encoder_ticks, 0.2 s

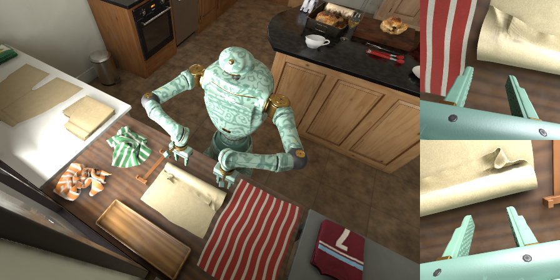R joints 100 25 -84 98 -134 115 36, 527 -83 921, 9 0 -100, -3 -100 0, 49. L joints 104 39 -89 104 -129 108 29, 528 167 917, 10 0 -99, -2 -100 -1, 49. Torso joints 234. Base. Camera 965 317 1920, -51 -27 -81, -49 87 2
3188,2335,1094,3161,518,3354,2452,49,3226,2491,1037,3232,581,3281,2378,49,234,0,0,2048

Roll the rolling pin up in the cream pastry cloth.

3211,2338,1100,3172,526,3370,2453,49,3250,2494,1041,3243,589,3296,2378,49,222,0,0,2048
